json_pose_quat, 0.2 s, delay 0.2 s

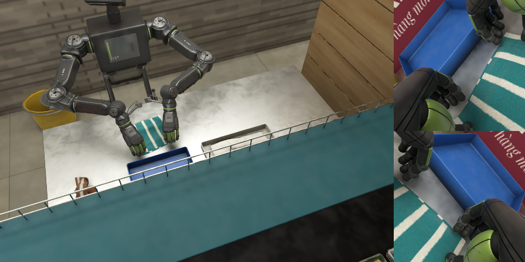R 590 -65 892, -3 0 -100, 94 34 -3, 33, tips 15 22 125, 21 71 125, 4 71 125, -13 72 122, -28 73 109. L 574 86 892, 0 1 -100, -94 34 1, 33, tips 15 -23 124, 21 -71 125, 4 -71 125, -13 -72 122, -28 -73 110. Base. Camera 1592 -105 2164, -61 20 -77, 34 94 -2
{"right": {"position": [0.590, -0.065, 0.892], "rotation": [0.011, -0.575, -0.818, 0.008], "gripper": 0.033, "thumb": [0.015, 0.022, 0.125], "index": [0.021, 0.071, 0.125], "middle": [0.004, 0.071, 0.125], "ring": [-0.013, 0.072, 0.122], "little": [-0.028, 0.073, 0.109]}, "left": {"position": [0.574, 0.086, 0.892], "rotation": [0.002, -0.573, 0.820, 0.005], "gripper": 0.033, "thumb": [0.015, -0.023, 0.124], "index": [0.021, -0.071, 0.125], "middle": [0.004, -0.071, 0.125], "ring": [-0.013, -0.072, 0.122], "little": [-0.028, -0.073, 0.110]}, "base": [0.000, 0.000, 0.000]}

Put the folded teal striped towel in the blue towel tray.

{"right": {"position": [0.590, -0.064, 0.888], "rotation": [0.009, -0.558, -0.830, 0.012], "gripper": 0.034, "little": [-0.028, 0.074, 0.109]}, "left": {"position": [0.572, 0.086, 0.889], "rotation": [-0.006, -0.589, 0.808, 0.008], "index": [0.021, -0.070, 0.125], "ring": [-0.013, -0.071, 0.122]}}
